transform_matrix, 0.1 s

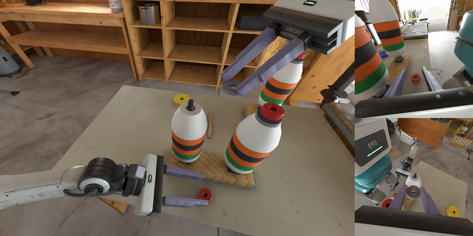R 405 -119 334, -20 68 -70, 96 27 0, 46. L 272 -63 74, 2 -90 -43, -100 -2 0, 56. Base. Head 0 46. Camera 150 0 490, 69 0 -72, 0 -100 0
right matrix: -0.191 0.962 -0.196 0.405 0.675 0.274 0.685 -0.119 0.712 -0.001 -0.702 0.334; gripper: 0.046
left matrix: 0.007 -1.000 0.021 0.272 -0.429 -0.021 -0.903 -0.063 0.904 -0.003 -0.429 0.074; gripper: 0.056
base: 0.000 0.000 0.000
head: 0.001 0.810

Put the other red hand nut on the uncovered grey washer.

right matrix: -0.266 0.925 -0.272 0.393 0.643 0.381 0.664 -0.071 0.718 0.002 -0.696 0.341; gripper: 0.034
left matrix: 0.007 -1.000 0.020 0.273 -0.428 -0.021 -0.903 -0.063 0.904 -0.002 -0.428 0.074
